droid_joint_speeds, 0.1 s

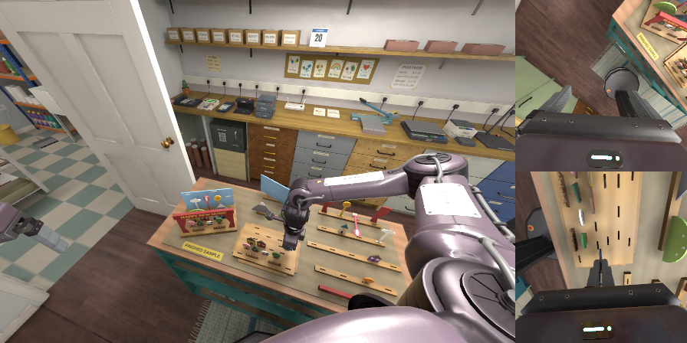R joints 79 60 -111 110 -63 -15 -93, 371 -257 109, 0 0 -100, 77 -63 0, 2. L joints -15 135 20 113 -70 39 134, 419 344 430, 0 0 -100, -1 -100 0, 110. Torso joints 894. Base. Head -22 42. Camera 121 -19 776, 69 -29 -67, -38 -93 1

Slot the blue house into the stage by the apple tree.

[-0.06, -0.19, 0.01, -0.09, 0.02, -0.03, 0.10, 1.00, 0.00, 0.00, 0.00, 0.00, 0.00, 0.00, 0.00, 0.00, 0.000, 0.000, 0.000, 0.00, 0.00, 0.00]
